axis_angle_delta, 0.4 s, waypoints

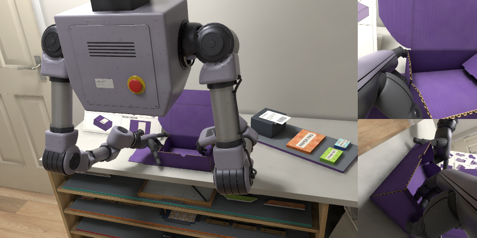R 335 -116 54, 47 -1 -88, 2 100 0, 37, tips 15 26 124, 24 81 125, 5 75 126, -11 40 66, -27 38 60. L 332 78 26, 3 -69 -72, -100 -3 -1, 96, tips 15 32 113, 29 -135 102, 5 -40 64, -11 -38 59, -27 -42 101. Base. Camera -794 -418 829, 83 31 -47, 31 -95 -9

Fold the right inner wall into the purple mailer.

right position: 0.3 -0.6 -0.8; rotation: -0.87 0.46 -0.15 3.1; gripper: 3.2; thumb: 0.0 0.5 0.0; index: 0.0 0.0 0.1; middle: 0.0 -0.1 -0.1; ring: 0.0 0.0 0.0; little: 0.0 0.0 0.0
left position: -0.4 -0.2 -0.7; rotation: -0.84 0.52 -0.18 0.6; gripper: 9.0; thumb: 0.1 -0.4 0.3; index: -0.1 0.3 0.2; middle: 0.0 0.1 0.1; ring: 0.0 0.0 0.0; little: 0.0 -0.4 0.3
base: 0.0 0.0 0.0
